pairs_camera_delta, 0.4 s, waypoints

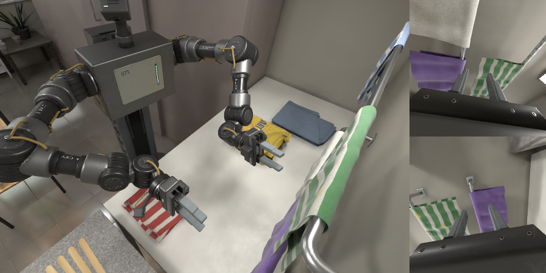R -12 209 535, 76 53 -38, -9 66 74, 47. L 215 71 633, 58 38 -72, -12 -83 -54, 41. Base. Camera 1649, 4 -70 -72

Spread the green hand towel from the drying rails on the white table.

R: position x=+69 y=-9 z=-75 rotation rx=-18.5 ry=+14.9 rz=-15.6 grip=-6 | L: position x=+6 y=-3 z=-31 rotation rx=-7.3 ry=+3.8 rz=-3.9
